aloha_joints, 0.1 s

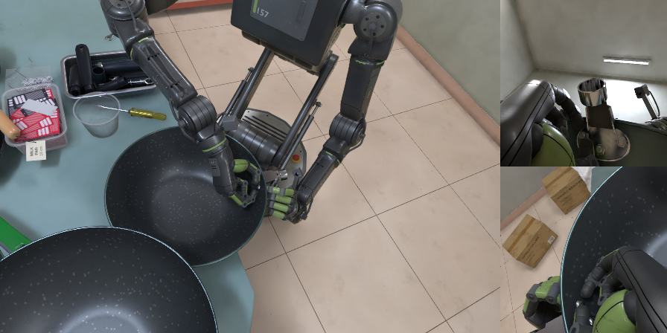R joints 79 13 -97 84 86 -29 82, 467 174 82, -43 74 -52, 89 26 -38, 4, tips 17 32 106, 19 58 108, 7 44 63, -10 43 56, -22 42 51. L joints 8 15 -14 65 4 79 70, 466 174 86, 45 -78 43, -20 -55 -81, 5, tips 18 -33 107, 18 -60 108, 7 -45 63, -10 -41 56, -22 -42 51. Torso joints 275. Camera 849 244 750, -53 -15 -83, -48 86 16
[0.139, 0.263, -0.250, 1.134, 0.062, 1.376, 1.225, 0.05, 0.018, -0.033, 0.107, 0.018, -0.060, 0.108, 0.007, -0.045, 0.063, -0.010, -0.041, 0.056, -0.022, -0.042, 0.051, 1.373, 0.233, -1.693, 1.459, 1.498, -0.511, 1.428, 0.04, 0.017, 0.032, 0.106, 0.019, 0.058, 0.108, 0.007, 0.044, 0.063, -0.010, 0.043, 0.056, -0.022, 0.042, 0.051, 0.275]

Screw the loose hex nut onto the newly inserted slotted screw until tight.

[0.093, 0.280, -0.266, 1.211, 0.111, 1.268, 1.320, 0.05, 0.018, -0.033, 0.107, 0.018, -0.061, 0.108, 0.007, -0.044, 0.066, -0.010, -0.041, 0.058, -0.022, -0.041, 0.052, 1.374, 0.232, -1.695, 1.461, 1.490, -0.509, 1.437, 0.06, 0.017, 0.031, 0.106, 0.019, 0.058, 0.108, 0.007, 0.044, 0.063, -0.010, 0.043, 0.056, -0.022, 0.042, 0.051, 0.275]
